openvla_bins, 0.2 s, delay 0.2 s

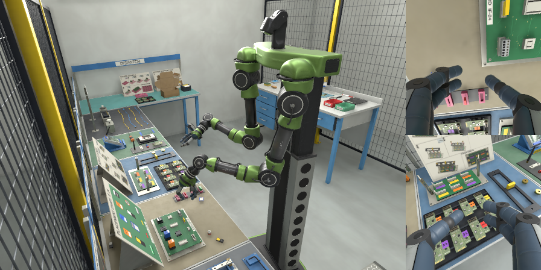R -135 58 1730, -79 57 22, -5 -43 90, 30, tips 0 -24 145, 12 23 146, -12 23 146. L -85 340 1405, -3 88 48, -96 10 -25, 35, tips 0 26 146, 12 -25 147, -12 -25 147. Base. Camera 1866, -5 -90 -43

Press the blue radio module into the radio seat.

128 128 128 128 128 128 61 128 128 128 128 128 128 128 128 128 142 136 150 123 145 126 69 128 128 128 128 128 128 128 128 128 128 128 128
